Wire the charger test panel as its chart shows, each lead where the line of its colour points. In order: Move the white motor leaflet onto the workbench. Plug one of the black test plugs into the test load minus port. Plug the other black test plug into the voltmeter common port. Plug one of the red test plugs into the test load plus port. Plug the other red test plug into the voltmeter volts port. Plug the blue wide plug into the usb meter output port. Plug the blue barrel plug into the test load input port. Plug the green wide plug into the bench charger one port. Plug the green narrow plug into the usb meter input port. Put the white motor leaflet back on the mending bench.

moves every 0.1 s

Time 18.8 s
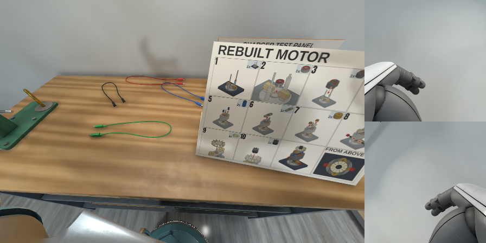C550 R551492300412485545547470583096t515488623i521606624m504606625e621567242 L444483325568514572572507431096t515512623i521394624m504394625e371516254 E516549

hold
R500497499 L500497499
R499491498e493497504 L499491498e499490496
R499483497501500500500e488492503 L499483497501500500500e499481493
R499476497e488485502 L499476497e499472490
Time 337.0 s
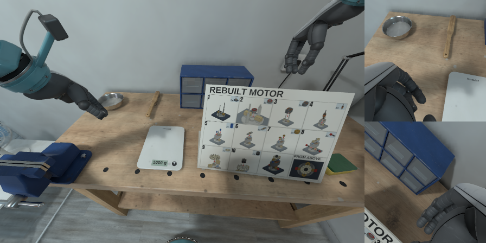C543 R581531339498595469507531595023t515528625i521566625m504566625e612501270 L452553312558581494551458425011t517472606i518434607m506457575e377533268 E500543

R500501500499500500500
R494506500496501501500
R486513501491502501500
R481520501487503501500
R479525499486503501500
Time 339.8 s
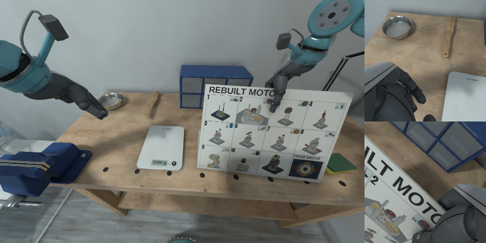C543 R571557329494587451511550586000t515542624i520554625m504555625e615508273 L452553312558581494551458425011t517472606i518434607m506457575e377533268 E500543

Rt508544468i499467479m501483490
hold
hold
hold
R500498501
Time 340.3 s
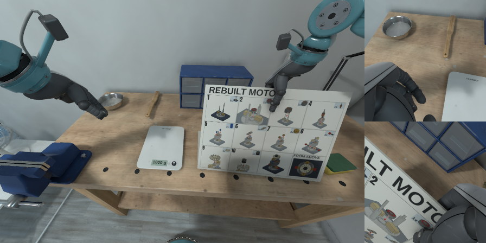C543 R571557329494587451511550586000t516543623i521554625m506555624e615508272 L452553312558581494551458425011t517472606i518434607m506457575e377533268 E500543

hold
hold
hold
R500491500
R500481500
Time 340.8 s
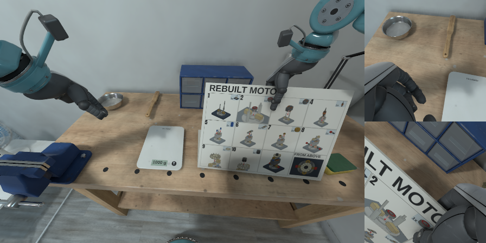C543 R571555329494587451511550586000t516543623i521554625m506555624e614508272 L452553312558581494551458425011t517472606i518434607m506457575e377534267 E500543

R500471500
R500466500
R500464500e490485499
R500467500e489485499
R499473500e491489500
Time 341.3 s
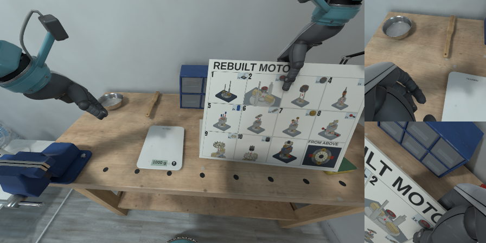C543 R571538329494587451511549586000t516543623i521554625m506555624e610502272 L452553312558581494551458425011t517472606i518434607m506457575e377533268 E500543

R500482500e494494501
R500490500e496496500
hold
hold
hold
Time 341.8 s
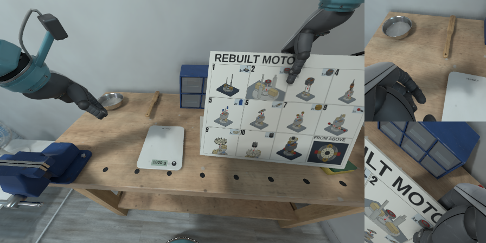C543 R571534329494587451511550586000t516543623i521554625m506555624e608500272 L452553312558581494551458425011t517472606i518434607m506457575e377533268 E500543

hold
R500500500
R500501500
hold
hold
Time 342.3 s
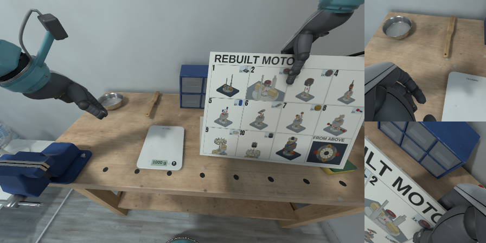C543 R571535329494587451511550586000t516543623i521554625m506555624e609500272 L452553312558581494551458425011t517472606i518434607m506457575e377533268 E500543

hold
B499500499
B497500493
B492501485
B487501477
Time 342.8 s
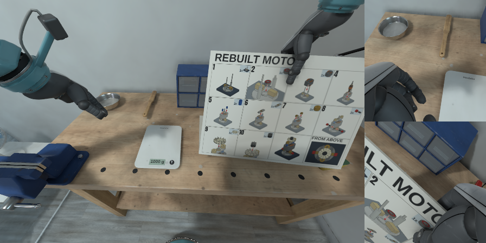C543 R571535329494587451511550586000t516543623i521554625m506555624e608500273 L452553312558581494551458425011t517472606i518434607m506457575e376533267 E500543

B483501469
B479501462
B475502456
B471503449
B468503443
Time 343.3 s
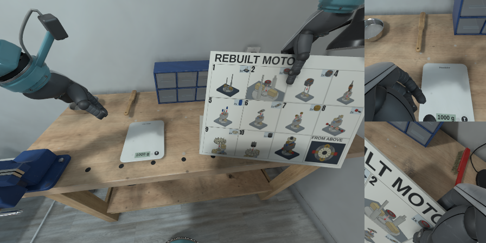C543 R571535329494587451511550586000t516543623i521554625m506555624e607500276 L452553312558581494551458425011t517472606i518434607m506457575e376533266 E500543

B465503438
R500499500499500500500 B463503433
Rt509543469i497468479m499483490 B461504429
B459505425
R499499499 B457505422
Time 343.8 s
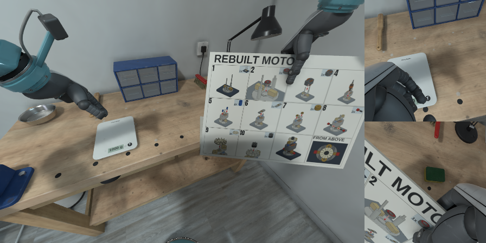C543 R571535329494586450511550586000t516543623i521553625m505554624e606500278 L452553312558581494551458425011t517472606i518434607m506457575e375533266 E500543

Ri497468480m500484491 B456505421
B455505420
B455505419
B455505419
B456505420
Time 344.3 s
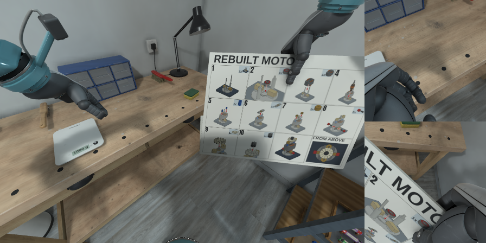C543 R571535329494587450511550586000t516543623i521554625m506554624e606500278 L452553312558581494551458425011t517472606i518434607m506457575e375533266 E500543

B457504422
B458504425
B460504428
B463504432
B465504436
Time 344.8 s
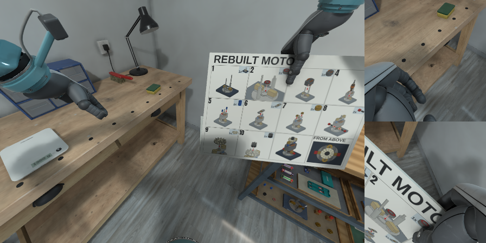C543 R571535329494587450511550586000t516543623i521554625m506554624e607500277 L452553312558581494551458425011t517472606i518434607m506457575e375533267 E500543

B468503442
B471502448
B474502454
B478502460
B482501468
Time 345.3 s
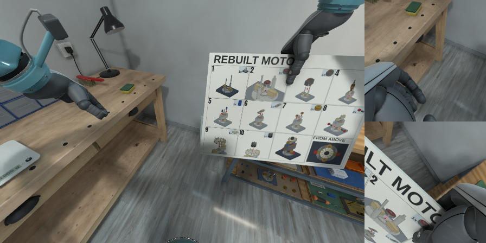C543 R571535329494587450511550586000t516543623i521554625m506554624e608500275 L452553312558581494551458425011t517472606i518434607m506457575e376533267 E500543

B487500476
B491500483
B495500490
hold
B502496499
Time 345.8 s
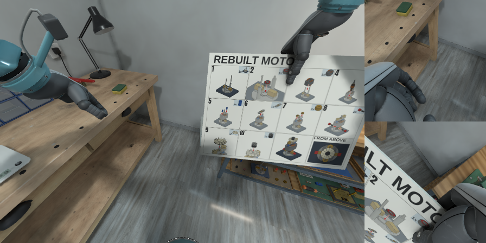C543 R571535329494587450511550586000t516543623i521554625m506554624e608500272 L452553312558581494551458425011t517472606i518434607m506457575e377533268 E500543

B504491498
B506486496
B508481494
B510477493
B512472491
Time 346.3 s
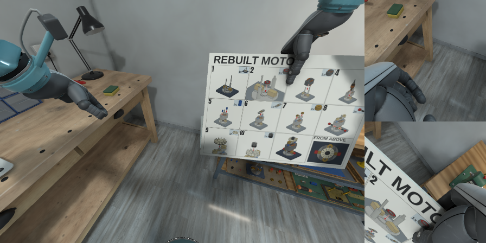C543 R571535329494587450511550586000t516543623i521554625m506554624e607500272 L452553312558581494551458425011t517472606i518434607m506457575e375533267 E500543

B513468490
B515463489
B517459488
B519456486
B520453485
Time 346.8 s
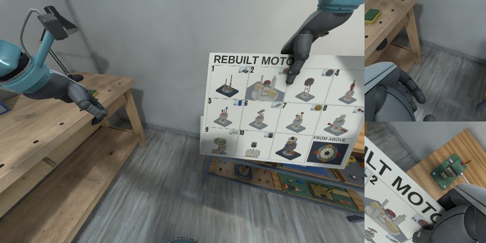C543 R571535329494587450511550586000t516543623i521554625m506554624e609500272 L452553312558581494551458425011t517472606i518434607m506457575e377533268 E500543

B522449484
B523445484
B524443483
B524441482
B525438481
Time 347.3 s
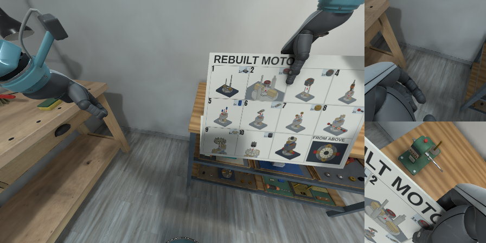C543 R571535329494587450511550586000t516543623i521554625m506554624e605500271 L452553312558581494551458425011t517472606i518434607m506457575e373533265 E500543

B526436480
B527435480
B528434480
B528434480
B528433479
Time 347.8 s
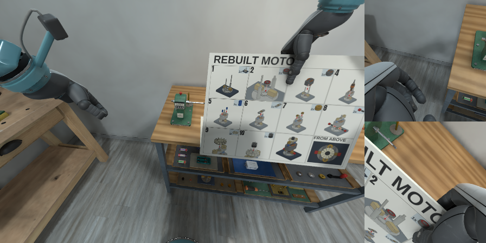C543 R571535329494587450511550586000t516543623i521554625m506554624e604500271 L452553312558581494551458425011t517472606i518434607m506457575e373533265 E500543

B527433479
B527433479
B527434480
B527435480
B527436481
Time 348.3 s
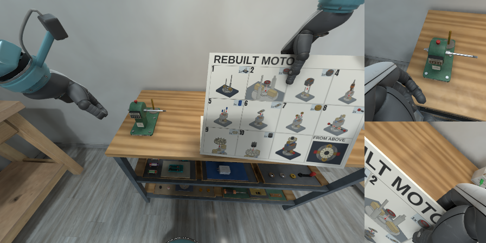C543 R571535329494587450511550586000t516543623i521554625m506554624e604500271 L452553312558581494551458425011t517472606i518434607m506457575e373533265 E500543

B526438481
Rt508542470i497468479m500483491 B525441482
B524443482
Rm500485492 B523445483
Rm502489494 B521448484
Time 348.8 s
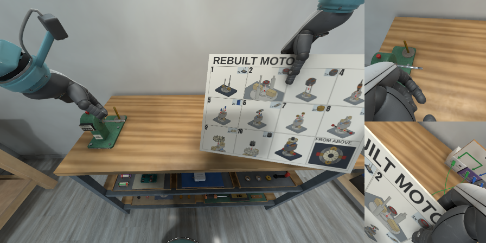C543 R571535329494587450511550586000t518542623i521554625m506553624e605500271 L452553312558581494551458425011t517472606i518434607m506457575e373533265 E500543

Rm501488493 B520452485
Rm499484491 B519456486
B518459488
B516463489
Rt506543470m501488494 B514467490
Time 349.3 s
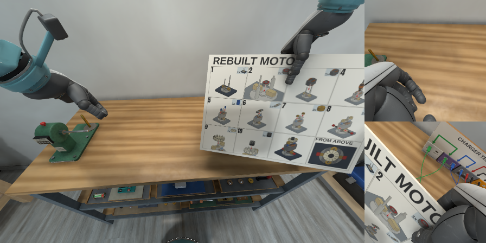C543 R571535329494586450511550586000t518542623i521553625m503552624e608500272 L452553312558581494551458425011t517472606i518434607m506457575e377533267 E500543

Ri496468479m501490494 B512472491
B510476493
B508481494
Ri496468480m503491496 B506486495
B504490497
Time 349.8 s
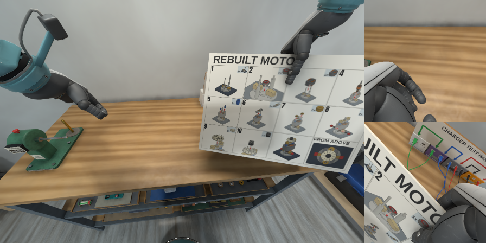C543 R571535329494586450511550586000t517542623i522554625m503553624e608500272 L452553312558581494551458425011t517472606i518434607m506457575e376533267 E500543

hold
Rt505543470m501488493
Rm501487492
Rm502488493
Ri496468479m503491495
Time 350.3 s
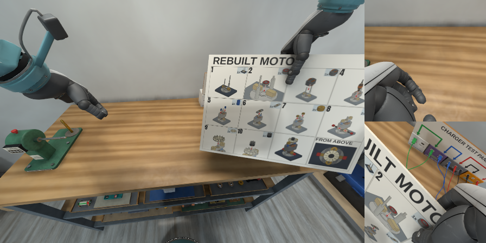C543 R571535329494587450511550586000t517542623i522554625m502552624e609500272 L452553312558581494551458425011t517472606i518434607m506457575e377533268 E500543

hold
Rm502489494
hold
hold
R500501501
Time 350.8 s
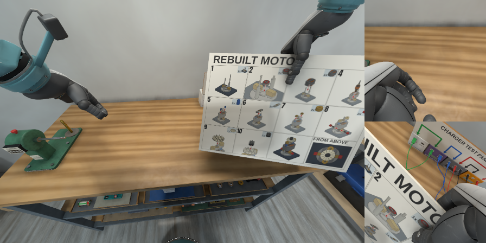C543 R571535329494587450511550586000t517542623i522554625m503553624e608500272 L452553312558581494551458425011t517472606i518434607m506457575e377533268 E500543

R501510503499497500500
R503520505499494500500
R505530508498492500500t504542471
R505535509498491499500
R504536508498492499500
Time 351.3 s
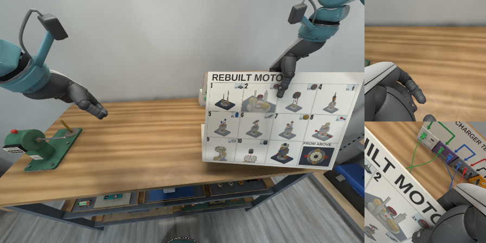C543 R573549332501585448501552585000t517542623i522554625m503553624e610505275 L452553312558581494551458425011t517472606i518434607m506457575e377533267 E500543

R502534506499494500500e503511505
R502531504499497500500
R501526501
R500520500500500500500
R500514500
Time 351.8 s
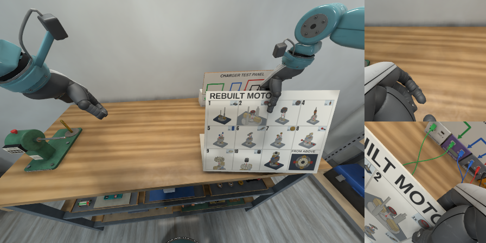C543 R574563334503585447498553585000t517542623i522553625m503553624e612511277 L452553312558581494551458425011t517472606i518434607m506457575e377533268 E500543

R500507500
hold
hold
hold
hold
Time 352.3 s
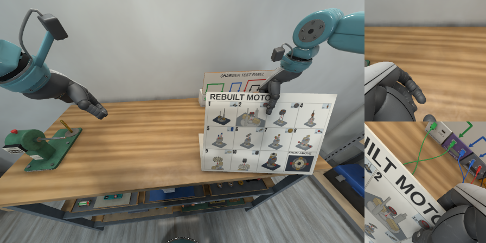C543 R574564334503585447498553585000t517542623i522553625m503553624e612512277 L452553312558581494551458425011t517472606i518434607m506457575e377533268 E500543

R500499499
hold
hold
Rt503542471m502487493
hold
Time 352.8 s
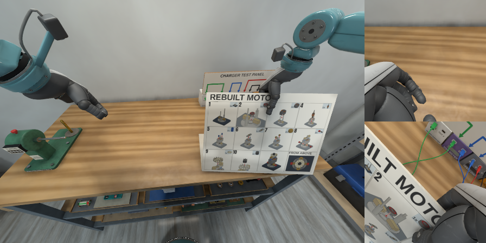C543 R574564333503585447498553585000t516542623i522553625m501553624e613512277 L452553312558581494551458425011t517472606i518434607m506457575e377533268 E500543

hold
R501499506i496468479m504489494
R501499513
R500500516
R500500516t503542471m501486492
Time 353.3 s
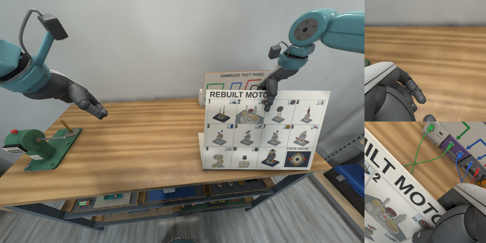C543 R574564339503585447498553585000t516542623i522553625m505554624e610512280 L452553312558581494551458425011t517472606i518434607m506457575e377533268 E500543

R501500516
R501501516m499485491
R500503513i496469480m496484491
R500504510
R500505505t505544470m499486492
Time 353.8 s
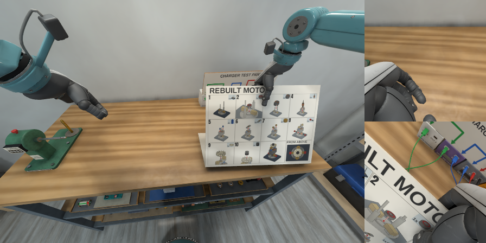C543 R575563345503585447498553585000t515541623i521551624m506552624e605513285 L452553312558581494551458425011t517472606i518434607m506457575e377534268 E500543

hold
hold
hold
R499503501
R499501501e499497499
R499499501t506544470m498485492
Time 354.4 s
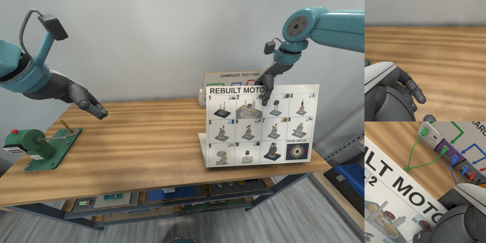C543 R575563345503585447498553585000t515541623i521552624m507553624e604512285 L452553312558581494551458425011t517472606i518434607m506457575e377533268 E500543

R499498500
R499498500
Rt507544470m500486492
hold
hold
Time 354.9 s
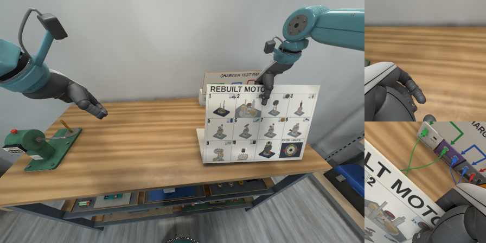C543 R574563345503585447498553585000t516541623i522552624m509553624e604512285 L452552312558581494551458425011t517472606i518434607m506457575e377533268 E500543

Ri496471481m496483489
hold
hold
Rm499486492
hold
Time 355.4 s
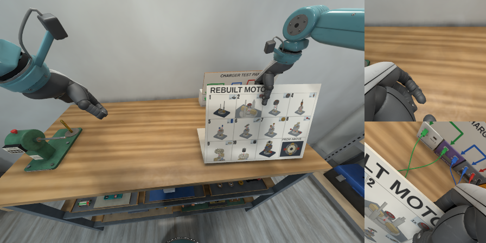C543 R574563345503585447498553585000t515541623i522552624m506553624e604512284 L452552312558581494551458425011t517472606i518434607m506457575e377533268 E500543

hold
R500499500m497482489
hold
R500501500499500499500t507544469m498483489
R500503500499500498500m500486492
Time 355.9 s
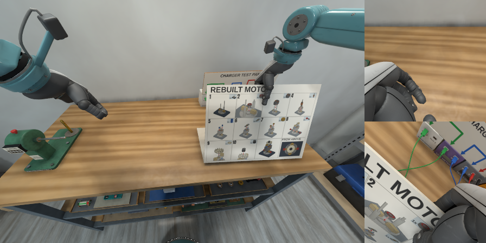C543 R575563345504585447498553585000t515541623i522552624m504553624e604512285 L452552312558581494551458425011t517472606i518434607m506457575e377533268 E500543

R499504500499500498500m501488494
R499504500499500498500m500486493
R500503500t507544470m499484491
Rm501487493
Rm503489494
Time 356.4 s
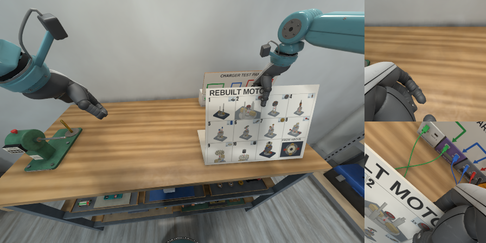C543 R574564345506584446499554584000t515541623i522552624m501554624e603512286 L452552312558581494551458425011t517472606i518434607m506457575e377533268 E500543

hold
Rt505534481i497478488m502493496
Rt500510496i499493497m498497499
Rt499499500i500501500m497500500
Rt499499500m498501500
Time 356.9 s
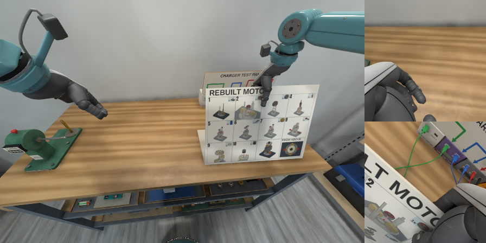C543 R574564345506584446500554584000t516540624i522553625m503554625e603512286 L452553312558581494551458425011t517472606i518434607m506457575e377533268 E500543

Rt500499500i500502500m499502500
Rt500499500i500502500m499502500
Rt500494500i500507500m499507500
Rt500488500i500514500m500512500
Rt500484500i500517500m501515500
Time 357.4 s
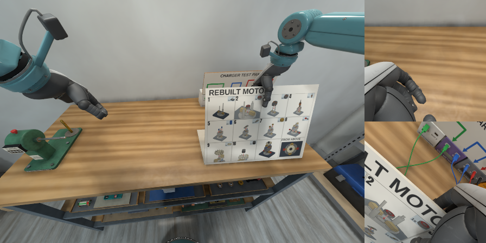C543 R575565345506584446500554584014t515533624i522561625m501562625e603512286 L452552312558581494551458425011t517472606i518434607m506457575e377533268 E500543

Rt500483500i499516500m502515500
Rm502510500
Rm502505500
hold
Ri500501501
hold
R500499500
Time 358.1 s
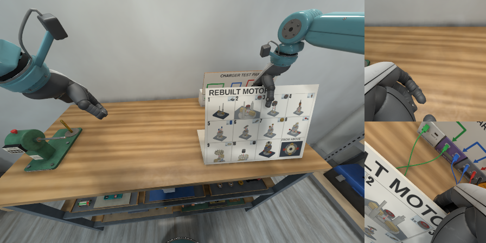C543 R575565345506584446500554584047t515516624i521578626m504577625e603512286 L452552312558581494551458425011t517472606i518434607m506457575e377533268 E500543

hold
R500498500
R499497501
R499491506
R499484511
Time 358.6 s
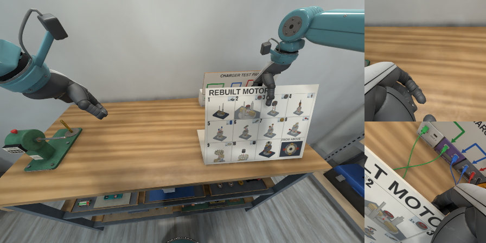C543 R574562346506584446500554584047t515516624i521578626m504577625e602512286 L452552312558581494551458425011t517472606i518434607m506457575e377533268 E500543

R498477516
R498471517
R498468513502500500500
R499468505505500501500e492486496
R501473488510500501500
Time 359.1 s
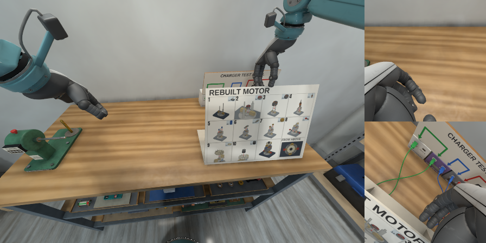C543 R573548353505586448499552586047t515516624i521578626m504577625e593507289 L452553312558581494551458425011t517472606i518434607m506457575e377533267 E500543

R503479472514500501500
R504482464515500501500
R503483464515500501500
R501486470512500501500
R500490478508500501500e518498475
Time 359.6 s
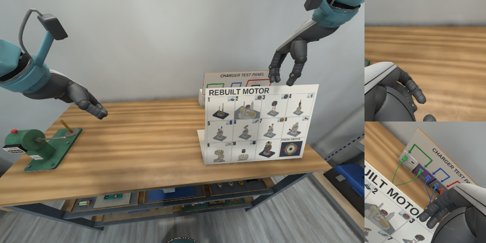C543 R575538338504596472499528596047t515516624i521578626m504577625e614503270 L452553312558581494551458425011t517472606i518434607m506457575e377533268 E500543

R500495488504500500500e508498487
hold
R500500500
hold
hold
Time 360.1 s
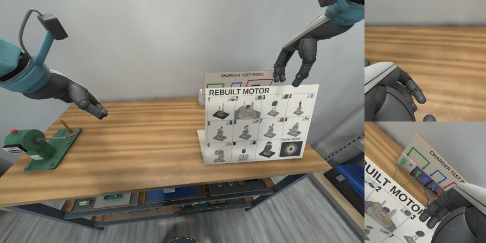C543 R575537335504597476499524597047t515516624i521578626m504577625e616503266 L452553312558581494551458425011t517472606i518434607m506457575e377533268 E500543

hold
hold
hold
hold
hold
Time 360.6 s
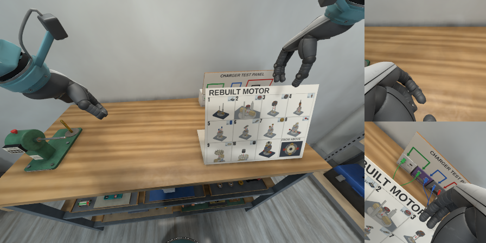C543 R575537335504597476499524597047t515516624i521578626m504577625e616503266 L452553312558581494551458425011t517472606i518434607m506457575e377533268 E500543

hold
hold
hold
hold
hold
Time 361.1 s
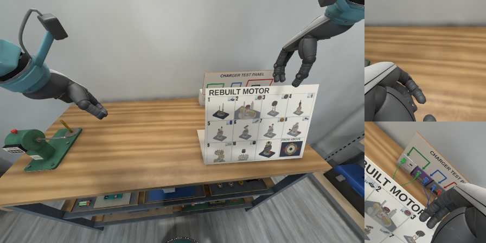C543 R575537335504597476499524597047t515516624i521578626m504577625e616503266 L452553312558581494551458425011t517472606i518434607m506457575e377533268 E500543

done
